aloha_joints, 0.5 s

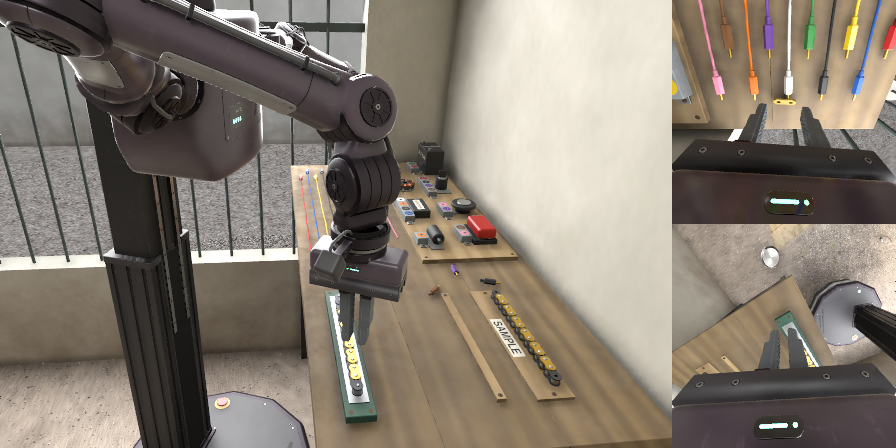R joints -35 124 24 115 -63 18 52, 424 -337 193, 0 0 -100, -100 9 0, 10. L joints 89 100 -125 47 -63 23 148, 132 778 54, 0 -1 -100, -96 -27 0, 43. Torso joints 806. Base. Camera 514 -845 596, -21 88 -44, 97 24 2
[1.558, 1.750, -2.174, 0.821, -1.098, 0.409, 2.582, 0.39, -0.616, 2.170, 0.415, 2.006, -1.101, 0.311, 0.905, 0.09, 0.806, 0.000, 0.000, 0.000]

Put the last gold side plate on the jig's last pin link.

[1.563, 1.726, -2.242, 0.802, -1.047, 0.453, 2.637, 0.39, -0.617, 2.171, 0.415, 2.006, -1.101, 0.311, 0.905, 0.09, 0.806, 0.000, 0.000, 0.000]
